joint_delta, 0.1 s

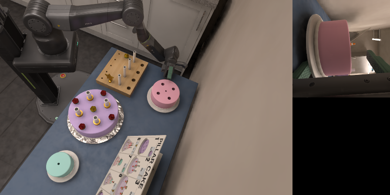R joints 2 89 49 -79 100 49, 676 -252 70, -29 -96 0, 0 0 100, 110. Torso joints 432. Base. Camera 427 -753 869, 14 46 -88, 99 -9 11

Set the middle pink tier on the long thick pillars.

R504499503497499501500 B500500500
